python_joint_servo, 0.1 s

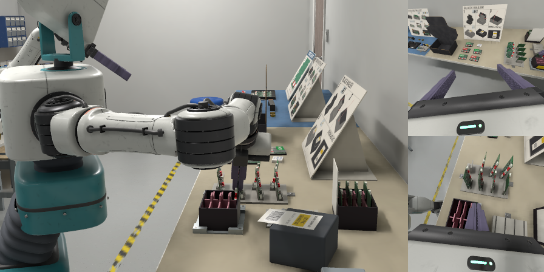R joints 96 55 -95 116 -78 54 -10, 450 -91 83, 16 55 -82, 93 -37 -7, 1. L joints 111 122 -41 140 -61 90 24, 264 387 316, 79 -5 -61, -6 -100 0, 128. Torso joints 312. Base. Camera 16 -1184 474, 30 93 -22, 95 -31 -2
right.servo_j([1.672, 0.964, -1.664, 2.019, -1.354, 0.944, -0.176])
right.gripper.move(0.001)
left.servo_j([1.943, 2.121, -0.714, 2.442, -1.061, 1.579, 0.413])
left.gripper.move(0.128)
torso.move(0.312)
base.move(0.000, 0.000, 0.000)

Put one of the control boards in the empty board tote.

right.servo_j([1.667, 0.964, -1.666, 2.019, -1.359, 0.939, -0.176])
right.gripper.move(0.000)
